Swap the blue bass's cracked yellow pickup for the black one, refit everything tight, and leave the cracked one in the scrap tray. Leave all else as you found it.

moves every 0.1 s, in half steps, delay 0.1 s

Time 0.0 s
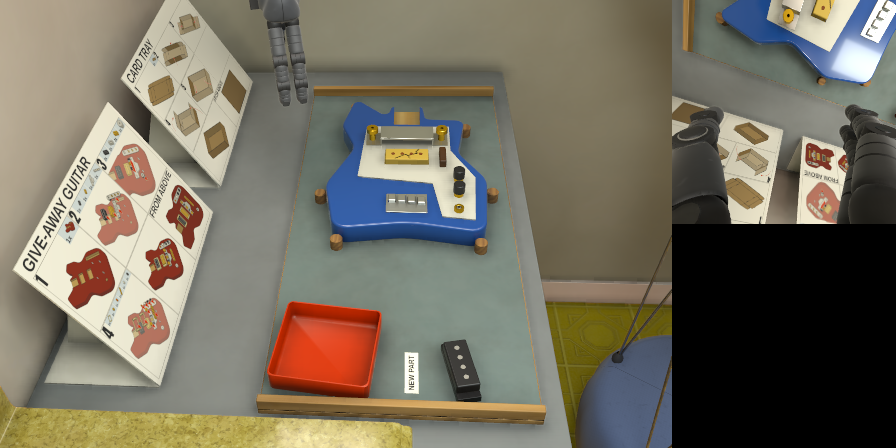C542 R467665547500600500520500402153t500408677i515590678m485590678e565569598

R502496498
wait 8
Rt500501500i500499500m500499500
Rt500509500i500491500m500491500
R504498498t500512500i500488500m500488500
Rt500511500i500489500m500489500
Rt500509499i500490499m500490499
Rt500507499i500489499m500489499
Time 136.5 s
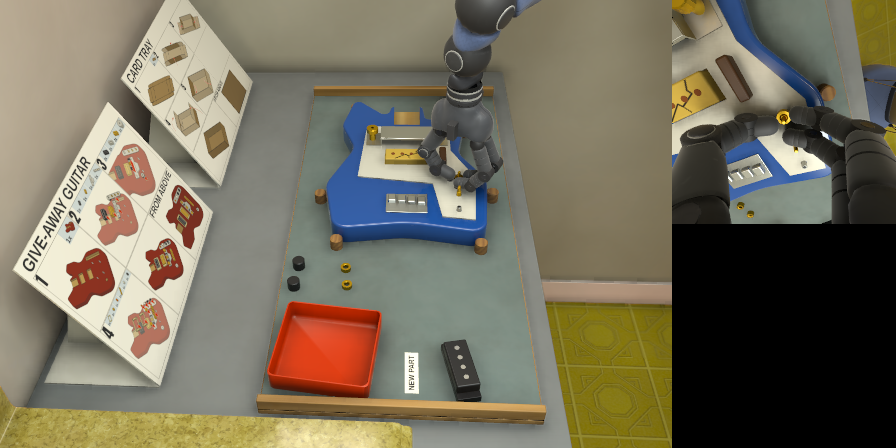C542 R544712518500600500587500450007t500483659i515515660m485509659e634597572

R504498496500440500500
R506498496500414500500t500506497e500490496
R508498498500406500500i500492497
R508498498500406500500e506490498
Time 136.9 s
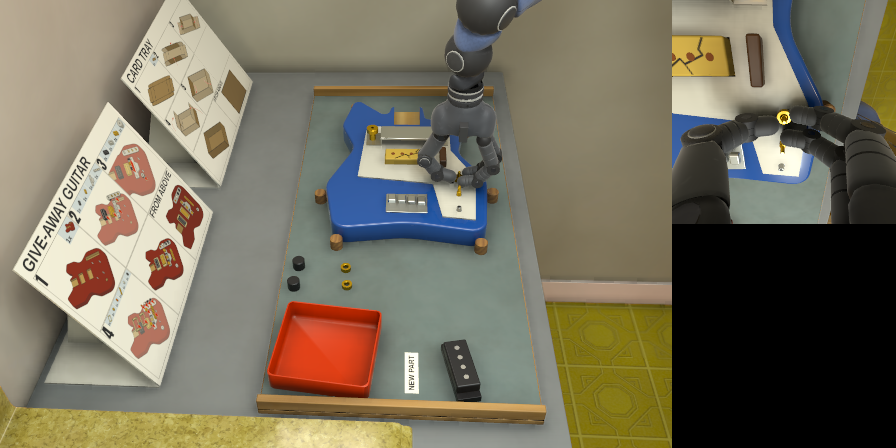C542 R545712518500600500599500513005t500483659i515515660m485506658e634594571

R508498500498406500500e508490498
R506498500498406500500i500493497e508490500
R506498500500426502500t500503499i500497499
R504498500500454502500t500499500i500501500
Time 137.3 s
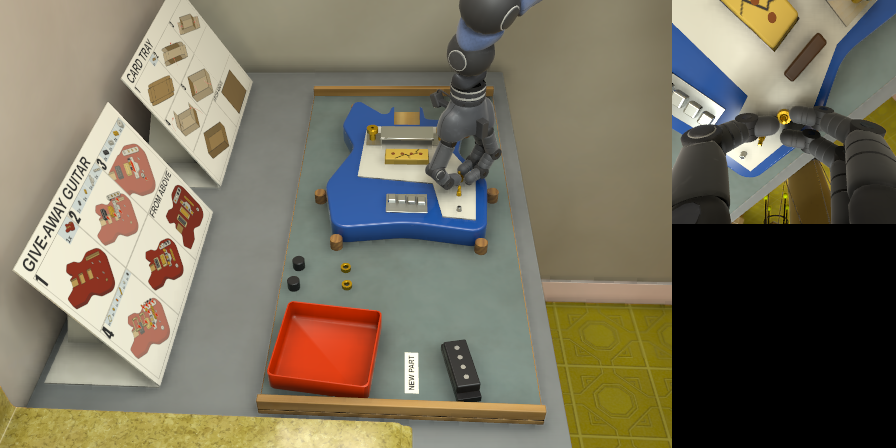C542 R546712518500600500576500565005t500483659i515515661m485506658e635592570

R502498498500486500500t500498500i500502500m500502500
R500498498500512500500t500496500i500504500m500504500
R498498496500546500500t500495500i500505500m500505500e498508502
R498496494500576500500t500498500i500503500m500510501
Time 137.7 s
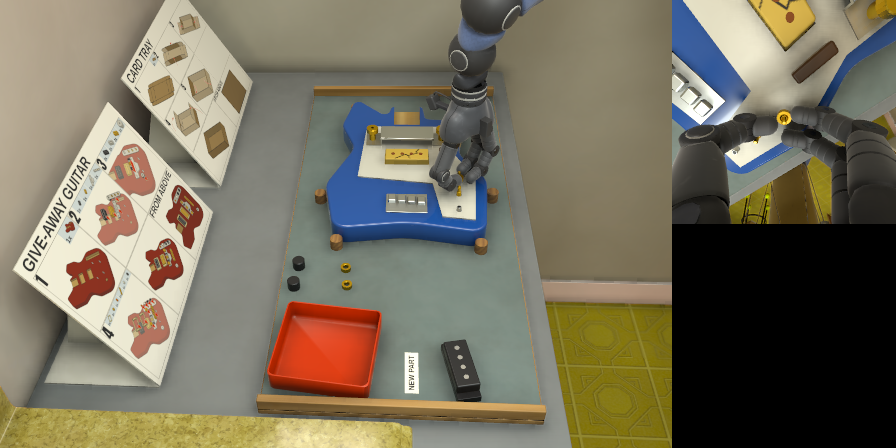C542 R546712518500600500581500558012t500480659i515518661m485509658e635592570

R496496494502592500500i500501500m500509502
R494496496502594498500e492516504
R494498496500594498500
R494498498500596500500m500502501e496514504
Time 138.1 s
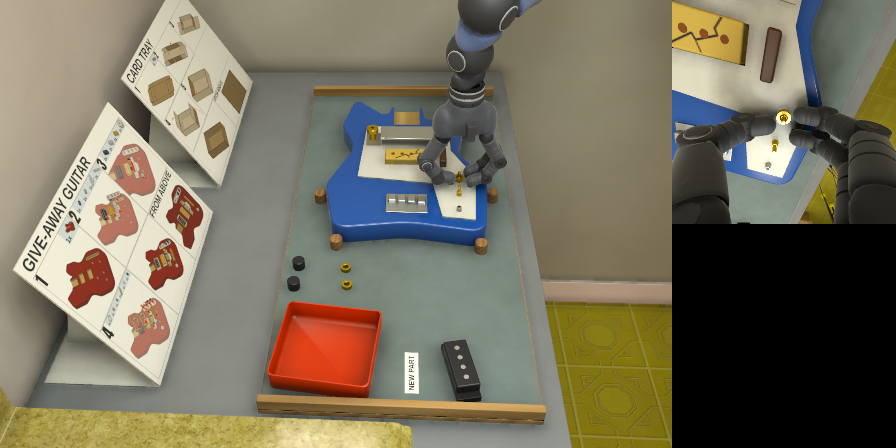C542 R545712518500600499599500483017t500479659i515520661m485518660e634595571

R496498500502588500500t500507500i500494500m500496501
R498496498502560500500
R500498498500530500500m500495500
Rt500499499i500494499m500494499
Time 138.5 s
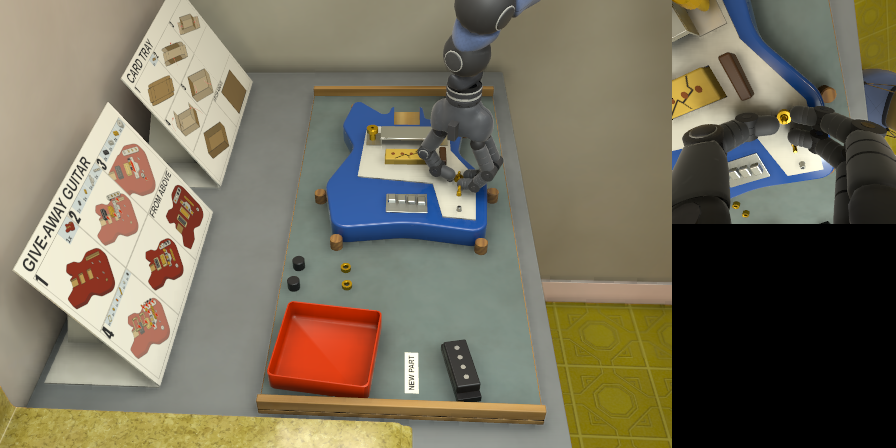C542 R544712518500600500585500447009t500484660i515515661m485514660e634597572

R502498496500502500500i500499499m500494500
Rm500495500
Rt500501499i500499499m500501500
R500498498500498500500t500503499i500497499m500500499
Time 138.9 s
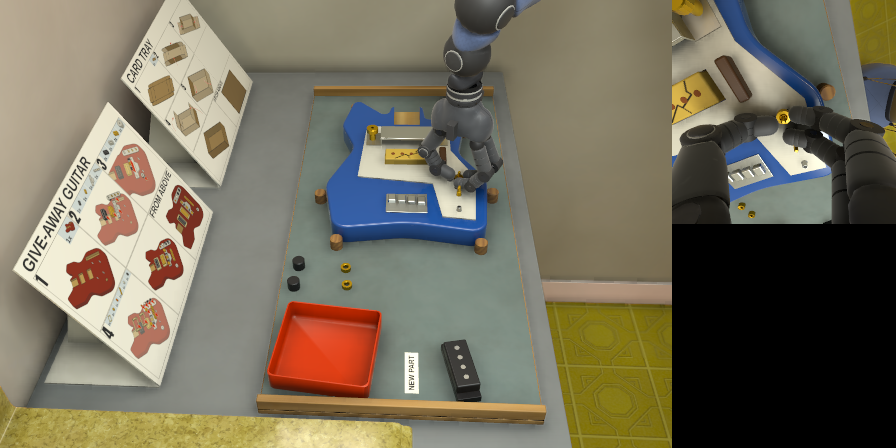C542 R544712518500600500585500447008t500482658i515515660m485510660e634597572

R502496498500490500500i500496499
R502496496500474500500
R504498496500442500500t500503498m500499499e502492498
R506498496500414502500
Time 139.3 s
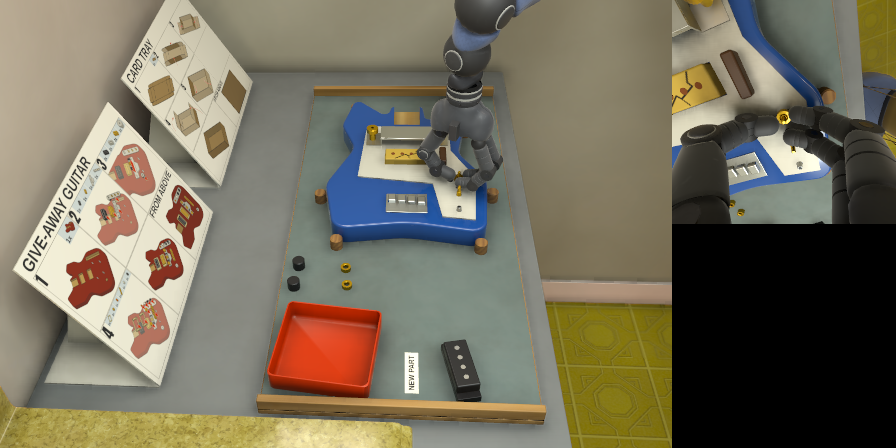C542 R545712518500600500597500476007t500483658i515515661m485509659e634596571

R506498498500406502500t500504498i500495497m500498499
R508498498500406500500t500505498i500494497e502490496
R506498500500406500500m500498499e502484494
R506498500500406500500m500498499
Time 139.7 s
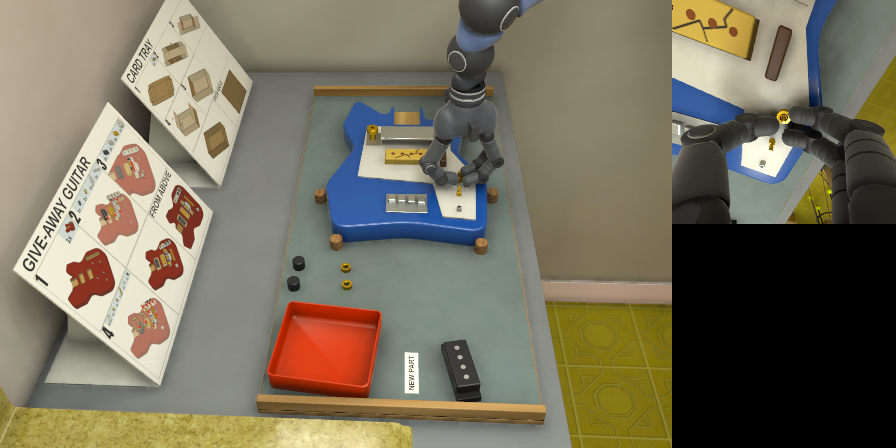C542 R546712518500600500589500546005t500484658i515515661m485508658e634593570

R506496500500424500500t500502499i500496499m500499500
R504498500498452500500t500499500i500499500m500501501
R502498500498482500500t500498500i500501500m500503501
R500498498500510500500t500496500i500503500m500505501
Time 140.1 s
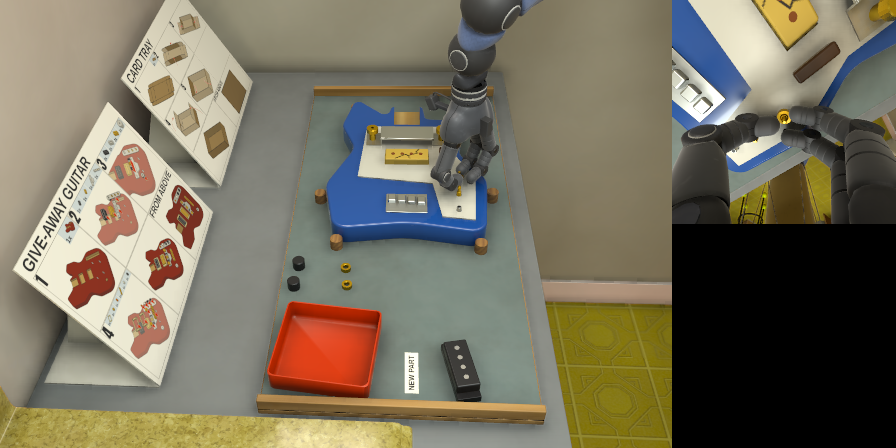C542 R546712519500600499571500570006t500483658i515515661m485508659e635592570

R498498496502542500500t500495500i500505500m500506500e496504500
R496496494502572500500t500497500
R496496494502590500500t500499500m500507500
R496498496500594500500i500500499m500506501e498516506
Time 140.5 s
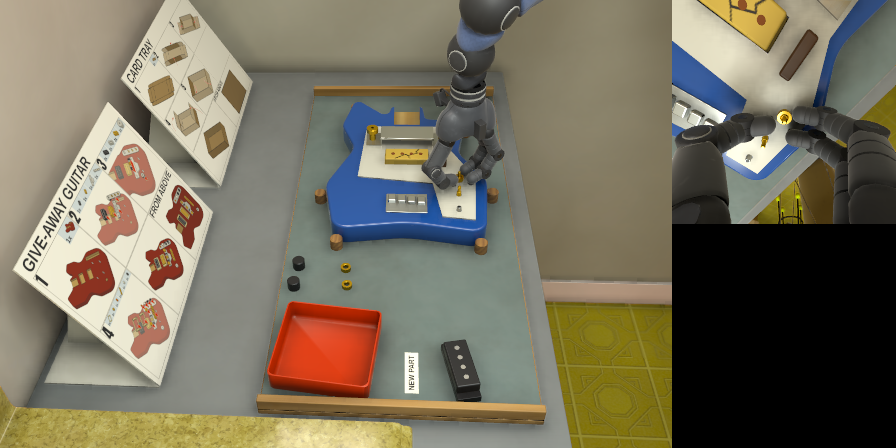C542 R546712518500600500596500530016t500479658i515519661m485514659e634594571

R494498498500596500500
R494496498502596500500
R496498498502590500500t500506500i500495500m500496501e496516504
R498498498500562500500
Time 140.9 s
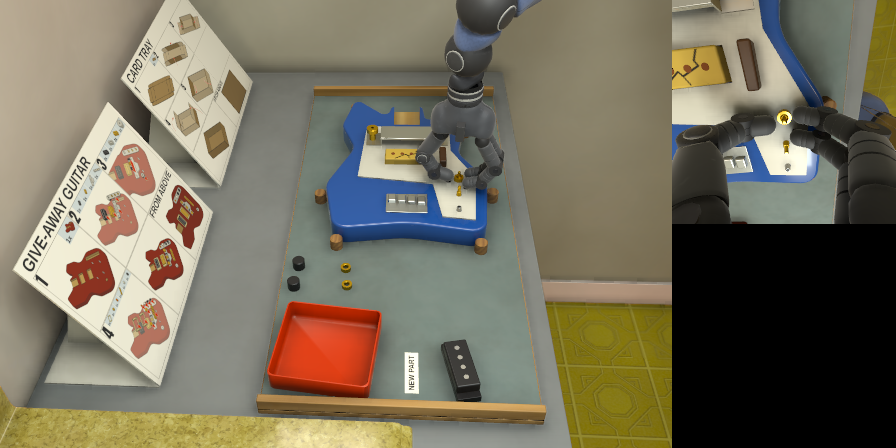C542 R544712518500600500592500460016t500480659i515518660m485518660e634596571

R498496496500532500500i500495500m500495500
R500496498500512500500t500499500i500495500m500495500
Ri500500499m500495500
R502498496500500500500i500500499m500495500
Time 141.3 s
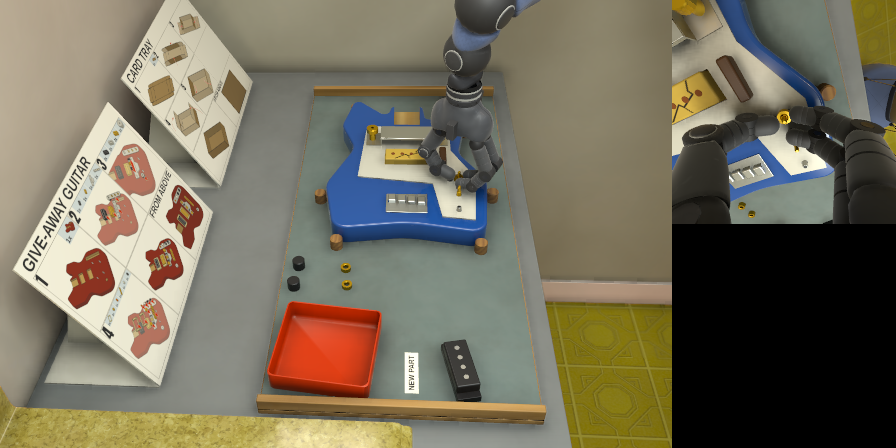C542 R544712518500600500585500447009t500482659i515515661m485511660e634597572

Ri500498499m500498500
Rt500502499i500497499m500500499
R500496498500490500500t500504499i500496499m500500499
R502496498500476500500t500503499
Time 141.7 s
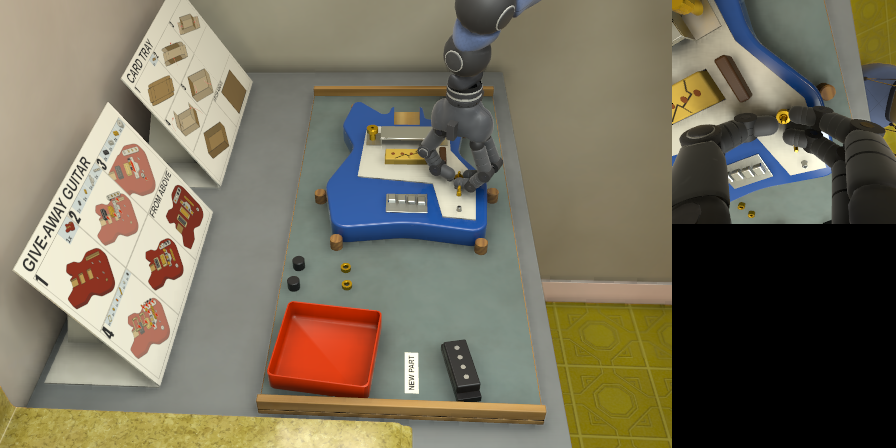C542 R544712518500600500586500449007t500483658i515515660m485510660e634597572

R504498496500446500500t500503499m500499499e500494498
R506498496500418500500i500495498
R508498498500404500500e504490498
R508498498500406500500t500504498i500494497m500499499e506490498
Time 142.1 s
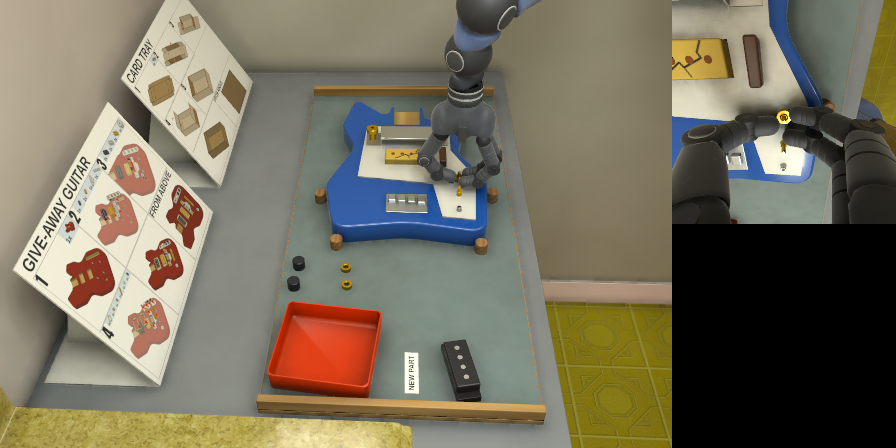C542 R545712518500600500599500510007t500483659i515515661m485509659e634594571

R506498500500408500500m500498499e506488498
R506498500498406500500t500505497i500493497
R504498500498422502500t500502499i500496499m500499500
R504498500500448502500t500499500i500499500m500501500
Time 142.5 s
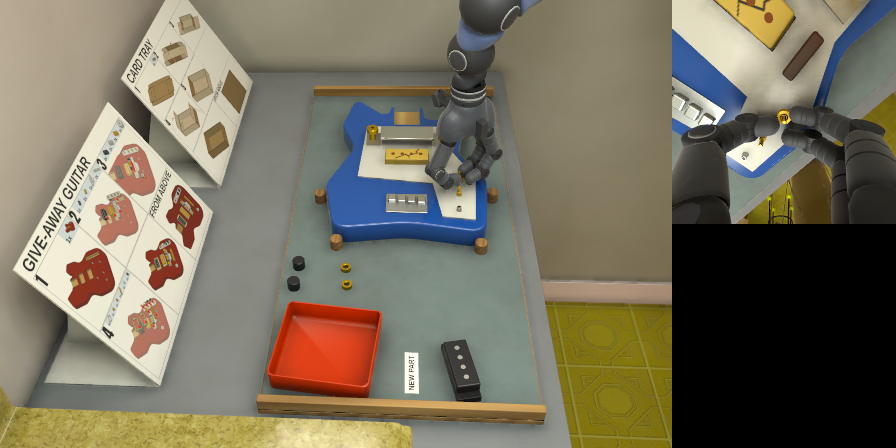C542 R546712518500600499578500563006t500483659i515515661m485507658e635592570

Rt500498500i500501500m500503501
R500498496500508500500t500497500i500503500m500505501
R498498496500540498500t500496500i500505500m500505500e496504500
R496498496500570498500i500505500m500505500
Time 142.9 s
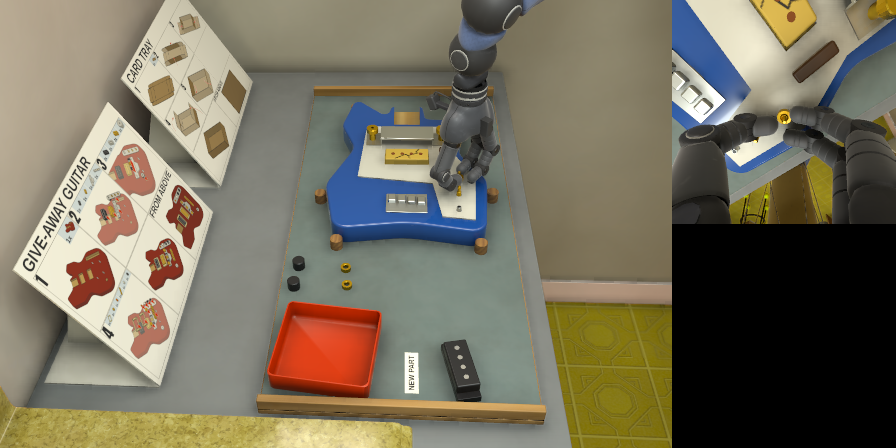C542 R546712518500600500584500554013t500480659i515518661m485512659e635592570

R496496494502588500500i500503500m500506500e494514504
R496496496502594500500i500501500m500505501
R494496496502596500500t500501500m500504501e496516506
R494498498500596500500i500499499
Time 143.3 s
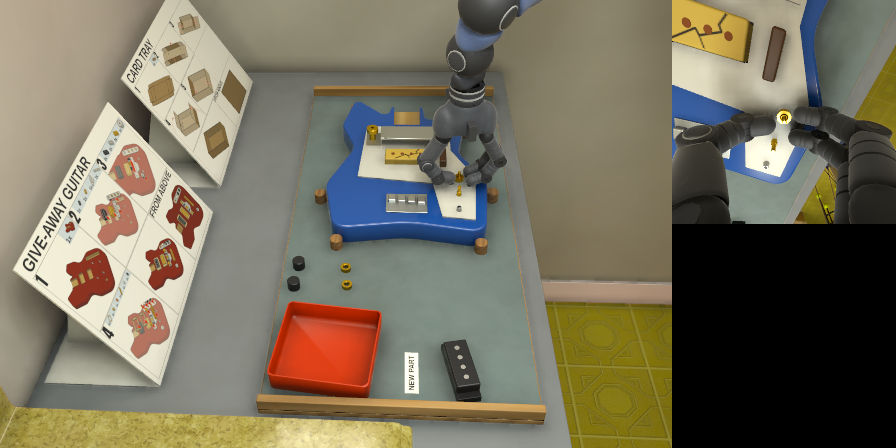C542 R545712518500600500599500486018t500479659i515520661m485518659e634595571

R496498498500592500500t500505500i500496499m500498501e498514504
R498498500502566500500t500506500i500494500m500496501
R498496498502534500500i500495500
R500496496500514500500t500499500i500495500m500495500
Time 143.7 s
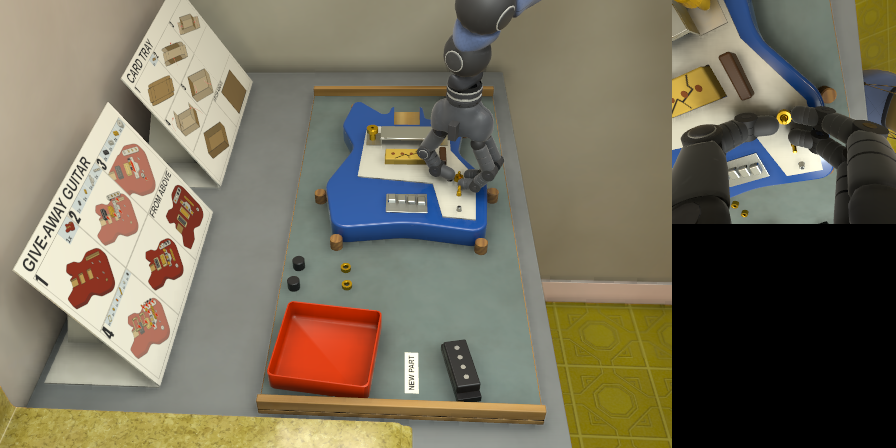C542 R544712518500600500585500447010t500483659i515516661m485514660e633596571

Ri500499500m500495500
Rm500495499
R500498498m500495500
Rt500502499i500498499m500499499
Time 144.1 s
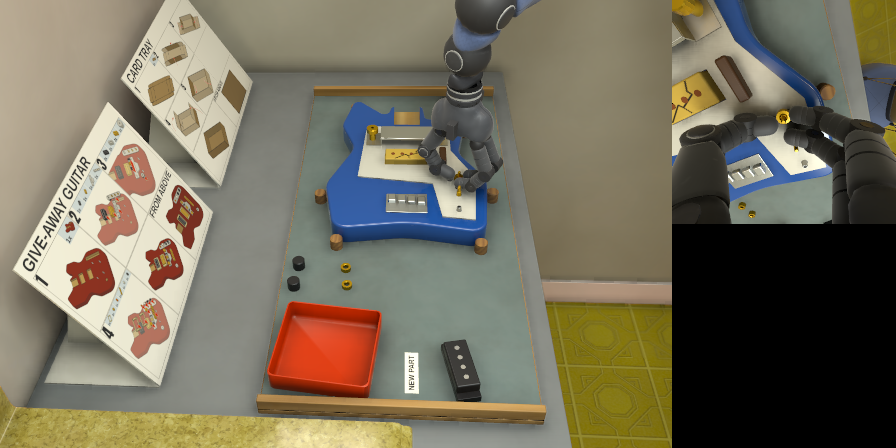C542 R544712518500600500585500447008t500482659i515515661m485509660e634597571

R500498498500496500500t500505498i500496498m500499499
R502498496500488500500t500507497i500494497m500498498
R502498496500472500500t500504498m500499499
R504498496500440500500t500503499i500496498
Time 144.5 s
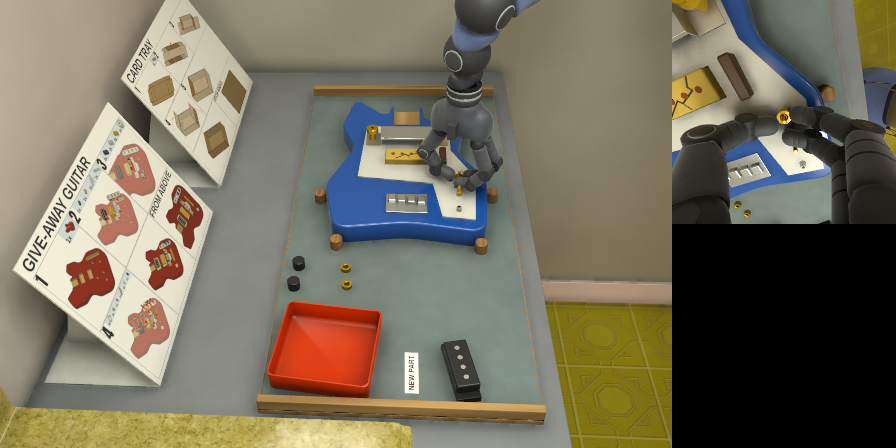C542 R544712518500600500590500456006t500483658i515515661m485508659e633596571

R508496496500414500500t500503498i500495498e504490498
R508496498500406500500t500504498e504486496
R508498498500404500500t500505497i500494497m500499499e506488498
R506498500498406502500e510492501
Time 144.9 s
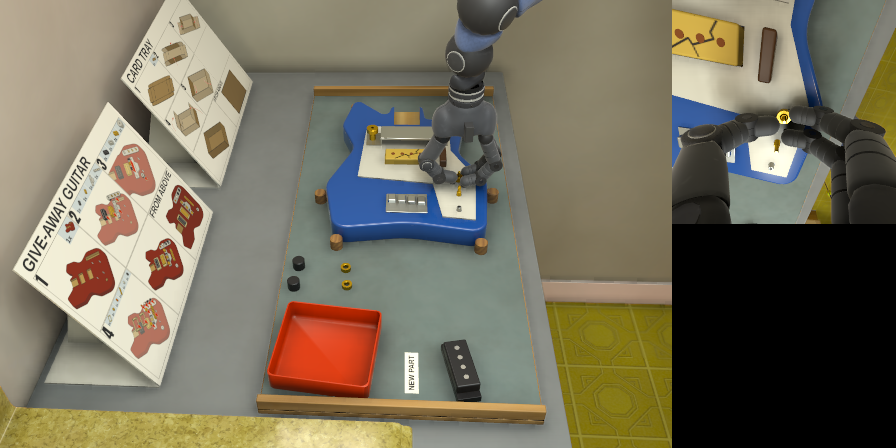C542 R545712518500600500597500523006t500483658i515515661m485508658e634593570

R506498500498408502500
R506496500500426500500t500502499i500497499
R502496500500454500500t500499500i500500501m500501501
R500498498500486500500t500498500i500502500m500503501
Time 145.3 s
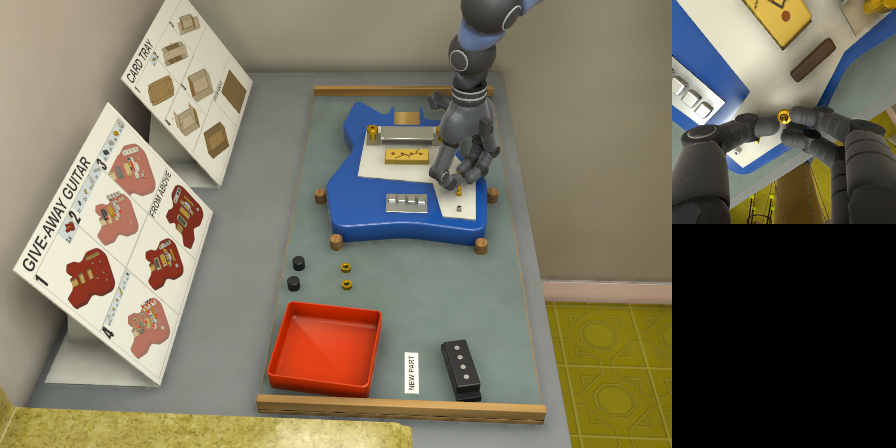C542 R546712518500600500572500569005t500484658i515515661m485507658e635592570

R500498498500512500500t500496500i500503500m500504501
R500498496500544500500t500495500i500505499m500505500e498506502
R498496494502574500500t500497500i500504500m500505500
R496496494502592500500t500499500i500502500m500507501
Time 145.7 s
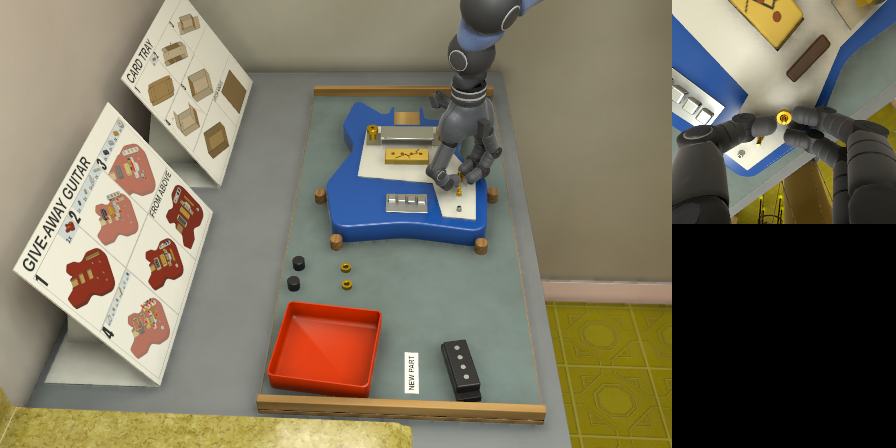C542 R546712518500600500593500537015t500479658i515520661m485513658e635593570

R494498496500596500500m500506501e498518506
R494498498500596500500m500505501
R494496498502594498500i500499500
R496496498502588498500t500506500i500494499m500496500e494514504
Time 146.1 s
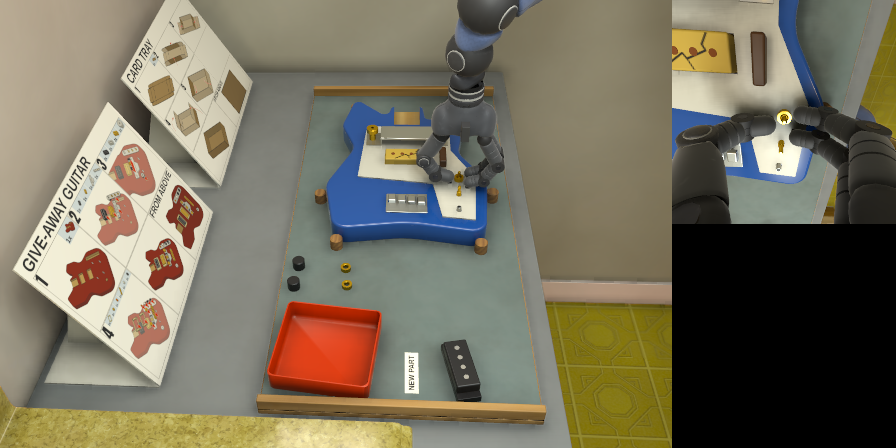C542 R544712518500600500597500474018t500479658i515520661m485518660e634596571

R498498498500560500500m500496500
R500498498500530500500i500495499m500496500
Rt500499500i500495500m500496500
Ri500501500m500496500
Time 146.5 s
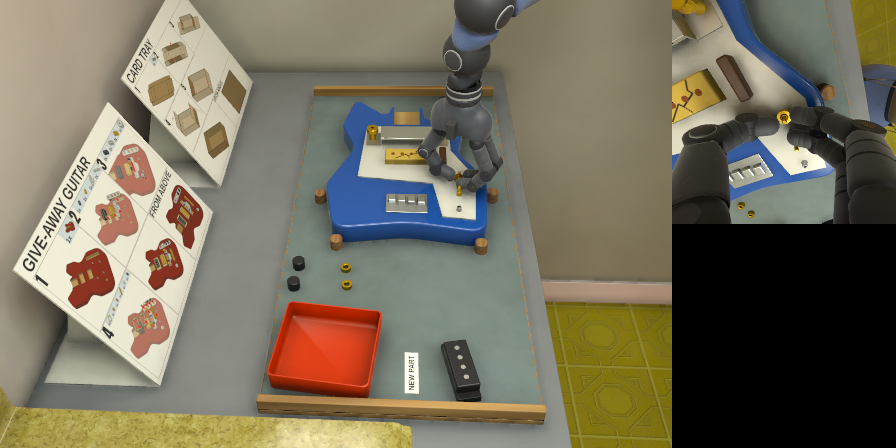C542 R544712518500600500585500447009t500483659i515515660m485513660e633597572

Rm500496501
R500498498i500501500m500496500
R500498498500498500500m500495500
R502496496500490500500t500503499i500497499m500499499
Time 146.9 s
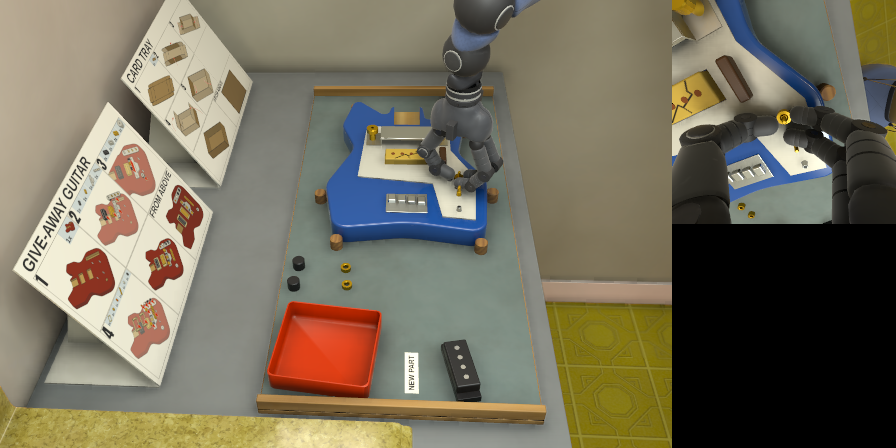C542 R544712518500600500586500448008t500482658i515516660m485508660e633597572

R502496496500474502500t500504499m500500499
R504498496500444502500t500504499i500496499m500500499e504492498
R506498496500416500500
R508498496500404500500t500504498i500496498
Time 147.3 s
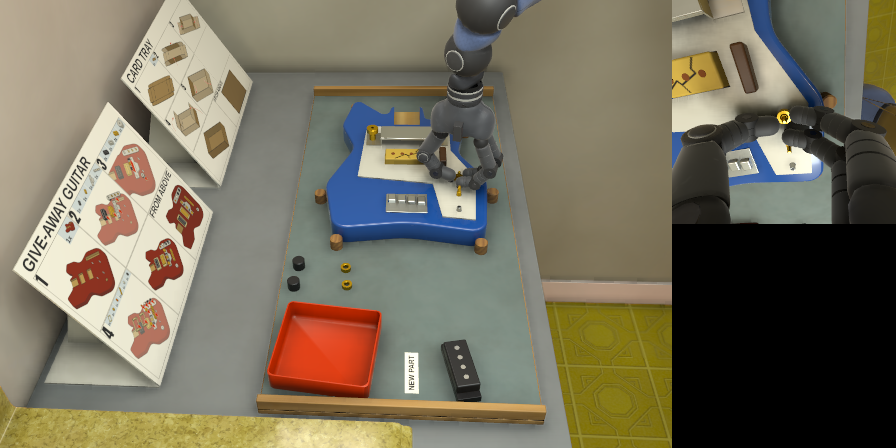C542 R545712518500600500600500494006t500484658i515515660m485508659e634595571

R508498498500406500500t500505498i500495498m500498499e504492498
R508498500500406500500i500494498e506488498
R506498500498406500500m500498499e506490498
R506498500498424500500t500502499i500497499m500499500
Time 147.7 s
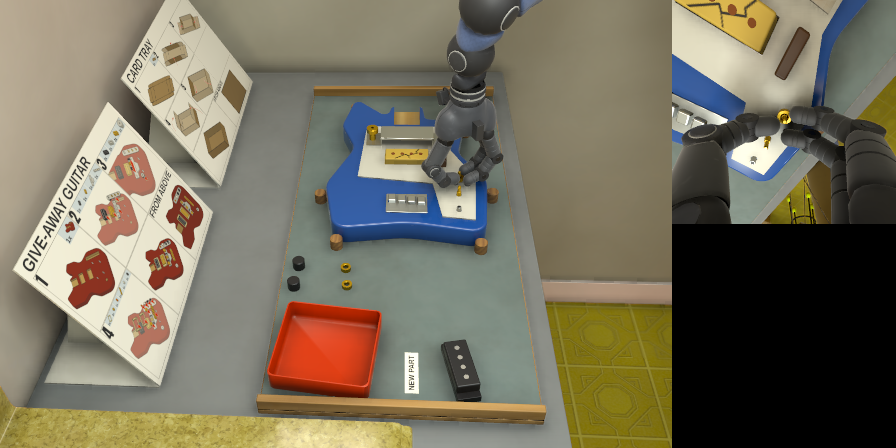C542 R546711518500600500581500559005t500484659i515516660m485507658e635592570

R504498500500452502500t500499500i500500499m500501501
R502498500500482500500t500498500i500502500m500503501
R500498498500510500500t500496500i500503500m500505501
R498498496500542500500t500495500i500505500m500506500
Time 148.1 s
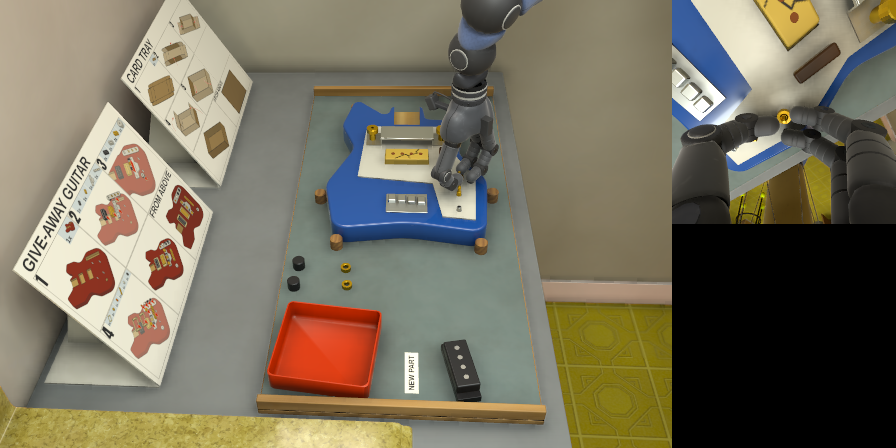C542 R546712518500600500574500567008t500482659i515517660m485509659e635592570

R498498494502572500500t500497500i500502500m500509500e496512504
R496496494502590500500t500499500i500501500
R494496494502596500500m500506501e494514504
R494498498500594500500
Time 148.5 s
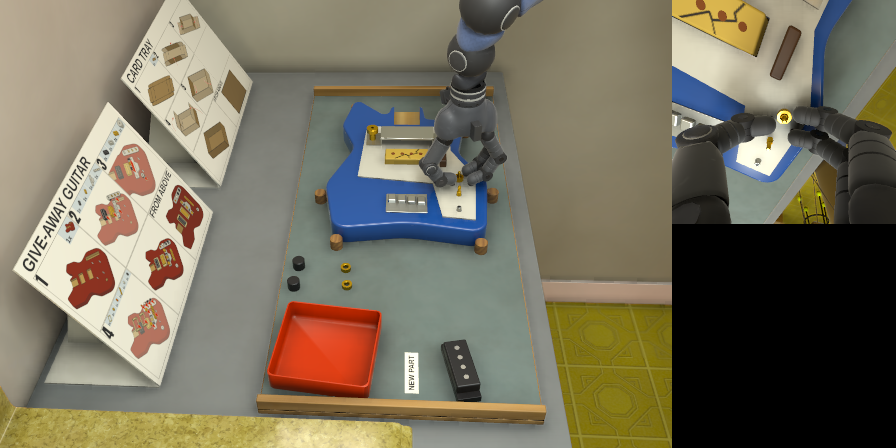C542 R545712518500600500599500511017t500479659i515519660m485517659e634594571

R494498498500594500500e496516504
R496498500500590498500t500505500i500496500m500496501
R498496498502562500500t500506500i500495500
R500496498502532500500i500495500m500495500
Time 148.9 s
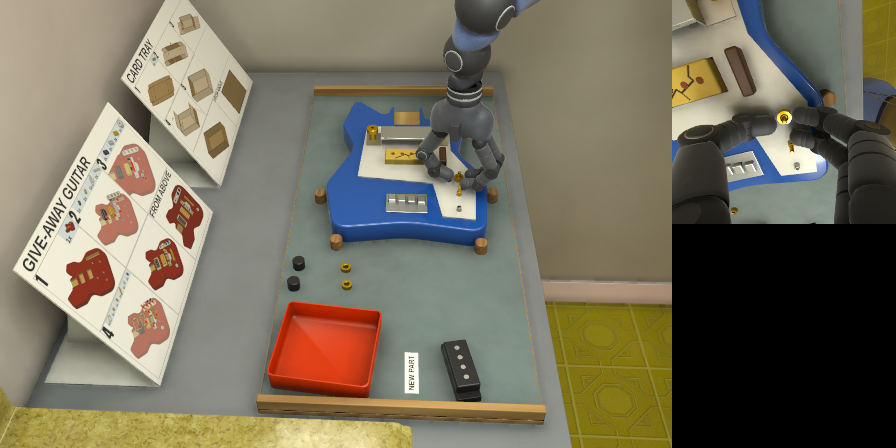C542 R544712518500600500588500452011t500483659i515517660m485516661e634597572

R500496496500512500500t500501500i500495500m500494500
Rt500499500i500499500m500494500
R502498498500500500500t500499499i500500499m500495500
Rt500501499i500498499m500500499
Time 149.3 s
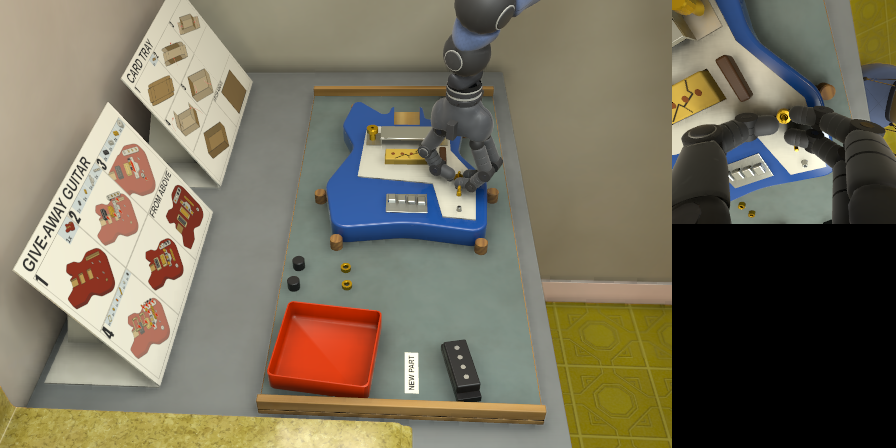C542 R544712518500600500585500447008t500482659i515515660m485509660e633597572

R500498498t500504498i500497498m500499498
R500498496500490500500t500505498i500495498m500498498
R502498496500476500500t500504498i500496498m500499499
R504498496500446500500e502492498
R506498496500418500500
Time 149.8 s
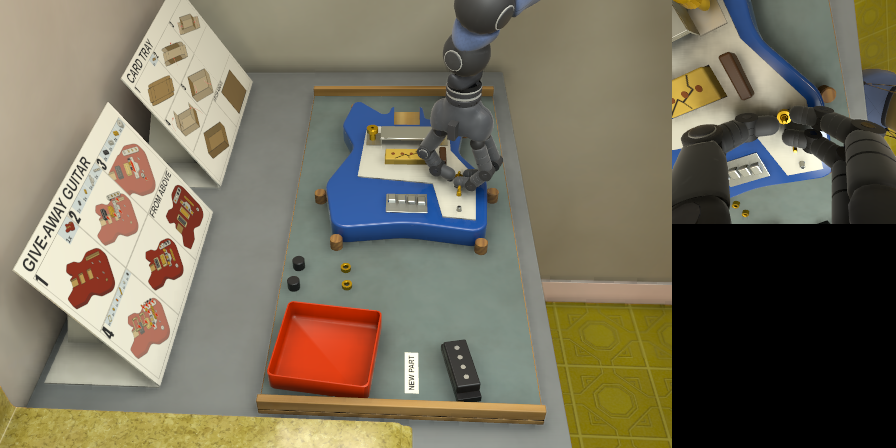C542 R544712518500600500594500466006t500483659i515515660m485508659e633596571

R508498496500406502500i500495498e506490498
R508498498498404502500t500504498i500494498m500499500e510490501
R508498500498404500500t500505498e506492498
R506498500500406500500t500505497i500494497m500498499e502494498
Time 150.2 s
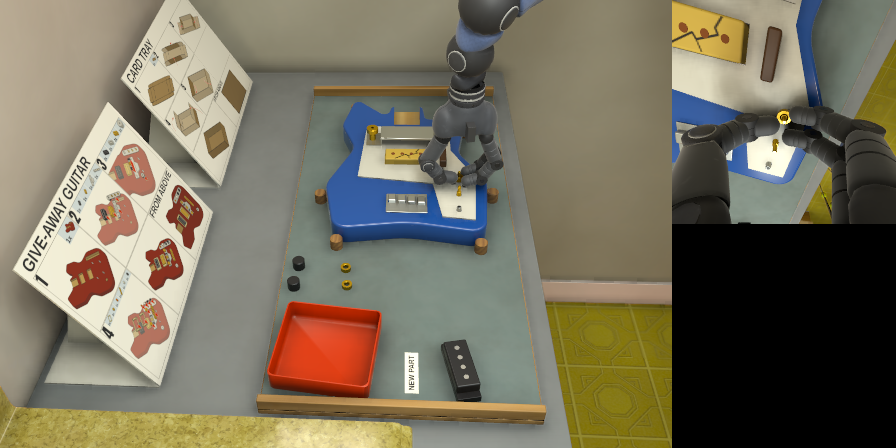C542 R546712518500600499593500536006t500483659i515515660m485508659e635593570

R504498500500422500500t500503499i500497499m500499500
R504498500500450500500t500499500i500499500m500501500
R502498500t500498500i500501500m500503500
R500498498500506500500t500497500i500503500m500505500
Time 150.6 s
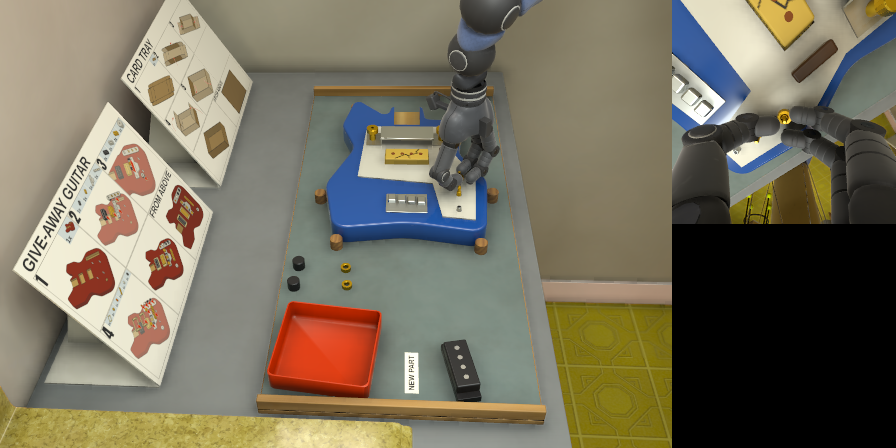C542 R546712518500600500572500570006t500483659i515515660m485508658e635592570

R498498496500538500500t500495500i500505500m500505500e500506502
R498496496500570500500t500497500m500504501
R496496494502590500500i500502500m500507501
R494496496502596500500m500506501e494516506
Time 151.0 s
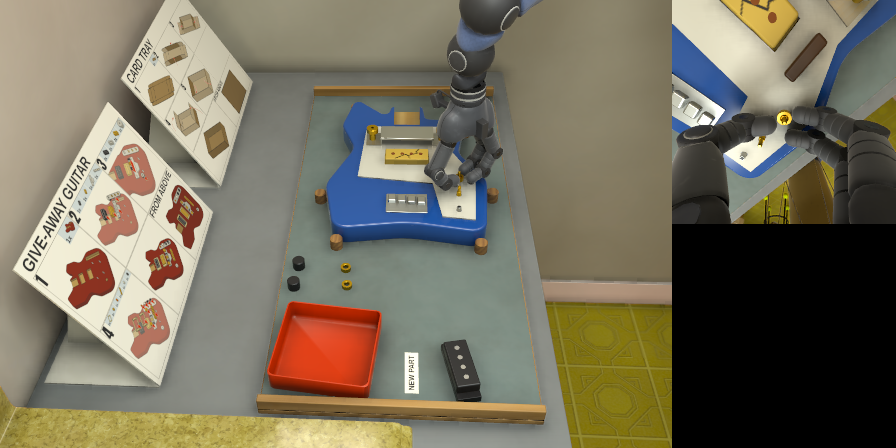C542 R546712518500600499592500539015t500479659i515520661m485513659e635594571

R494498496502596500500m500505501
R494498496500596500500e496514504
R496498498500592500500t500505500i500496500m500497501
R498496500502566500500t500506500i500494500m500496501
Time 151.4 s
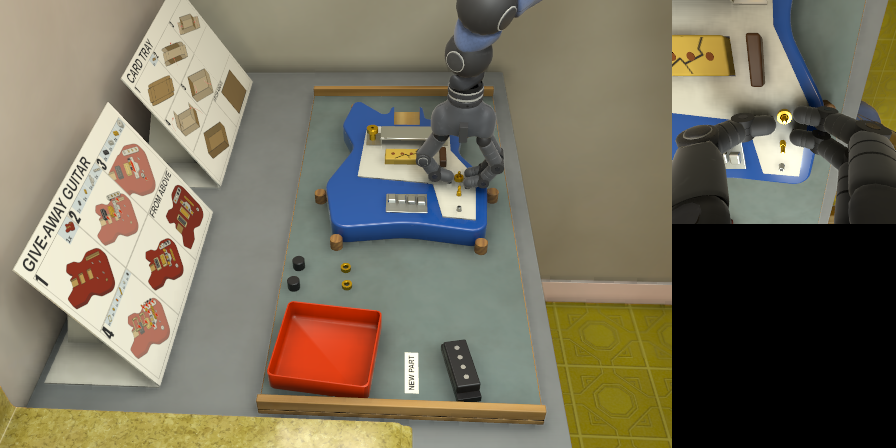C542 R544712518500600500592500461017t500480659i515519661m485518660e634596571

R500498498502534500500m500495500
R500498496500514500500t500501500i500494500m500495500
Rt500498500i500499500m500495500
Ri500500499m500495500
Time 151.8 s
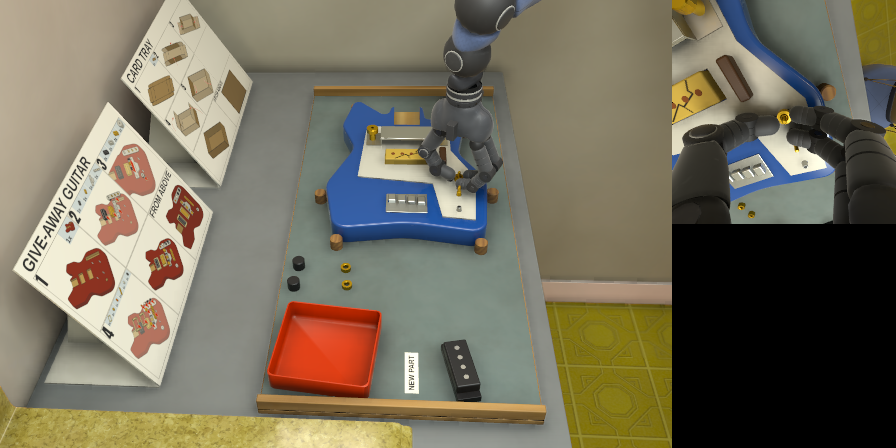C542 R544712518500600500584500446009t500483659i515515661m485512660e634597572

R500498498m500495500
R500498498500498500500t500503499i500497499m500499499
R500498498500490500500t500505498i500494498m500499498
R502496496500478500500t500506497m500499498
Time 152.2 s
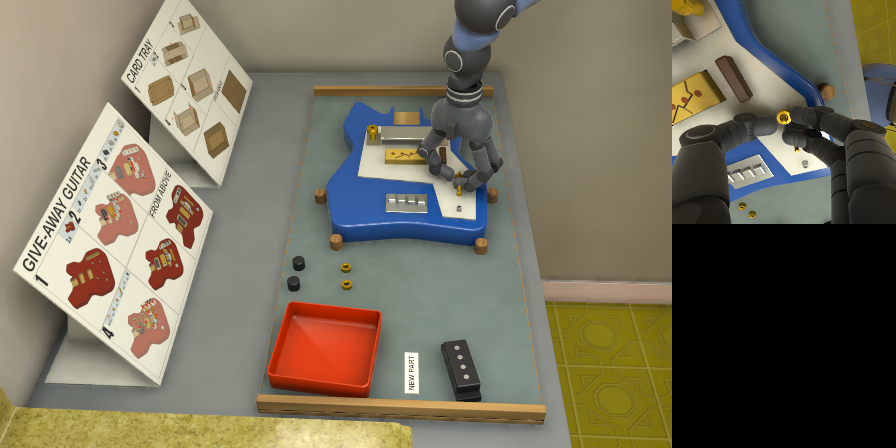C542 R544712518500600500585500448007t500483659i515515660m485508660e633597572

R504496496500450500500t500504498m500499499e502492498
R506498496500420500500i500494497
R508498496500406500500t500504498i500493497e504490498
R508498498500406500500t500505497m500499499e506490498
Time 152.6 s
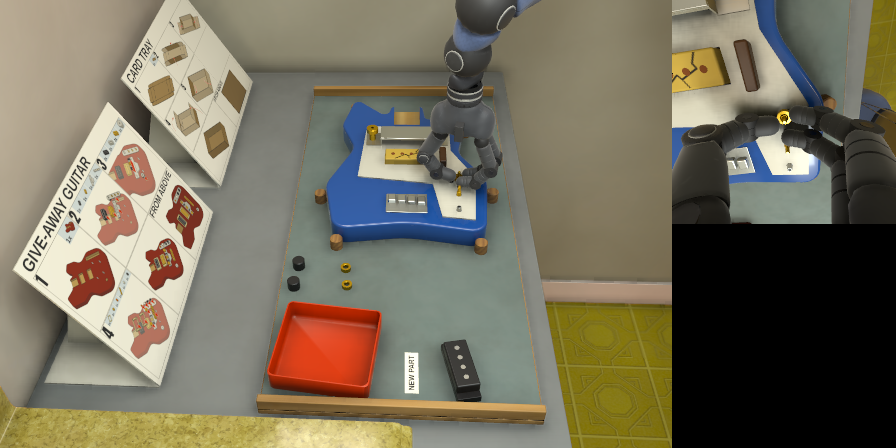C542 R545712518500600500599500490006t500483658i515515661m485508659e634595571

R506498500500406500500e506490498
R506498500498406500500t500506497i500492496m500498499
R506498500498418500500t500503498i500495498m500499500
R504498500500446502500t500501500i500499500m500501501e506494500
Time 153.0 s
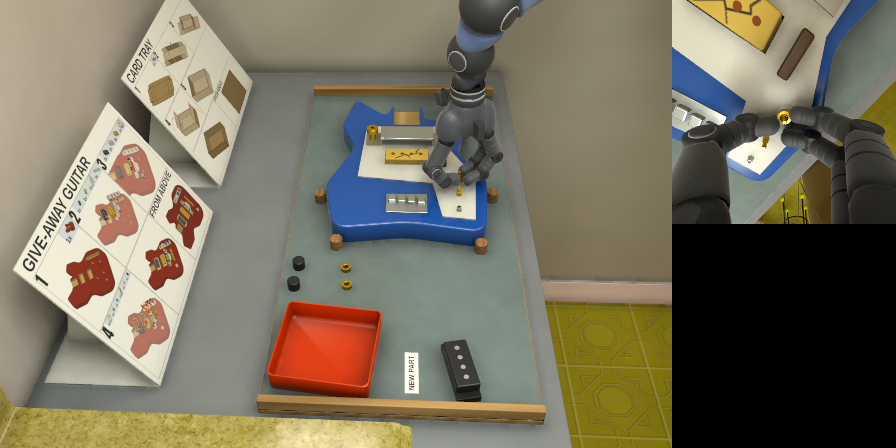C542 R546712518501600500582500557005t500484658i515515661m485507658e635593570

R502498498500476502500t500498500i500501500m500503501
R500498498500504500500t500497500i500503500m500504500
R498498496500534500500t500495500i500504500m500505500
R496498496500568500500t500495500i500505500m500505500
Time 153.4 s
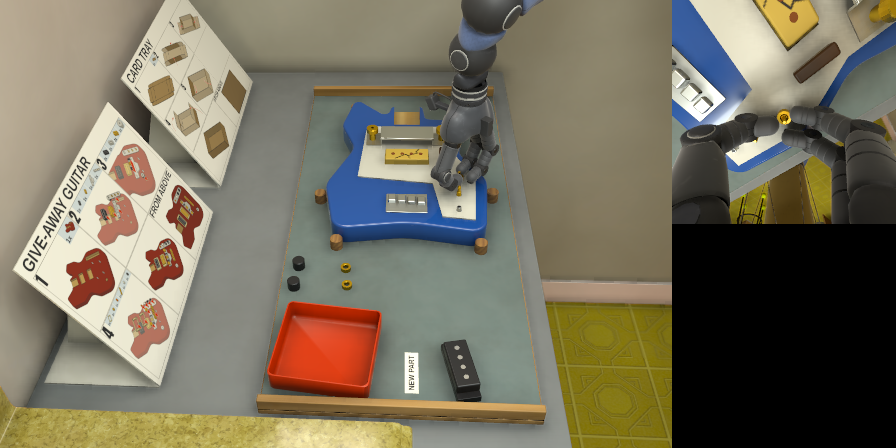C542 R546712518500600500576500566009t500481659i515517661m485509658e635592570

R496496496500588498500t500498500e494516504
R496496496502594498500i500501500m500506501
R496496494502596500500t500501500i500499499m500505501e496514504
R496498496502596500500t500501500m500505501
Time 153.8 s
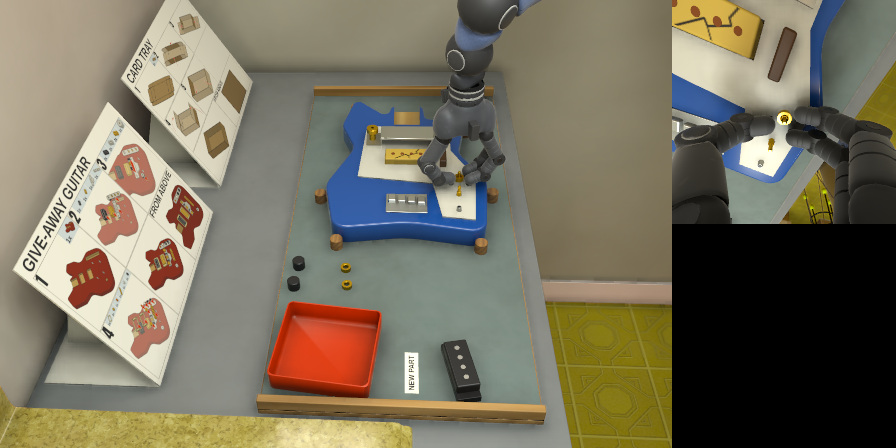C542 R545712518500600500600500506017t500478659i515520661m485515659e634595571

R494496500502592500500t500504500i500497499m500499501
R496498500500570500500t500506500i500495500m500496501e498512504
R498498498500538500500i500495500
R500496496500514500500t500504500i500495500m500495500
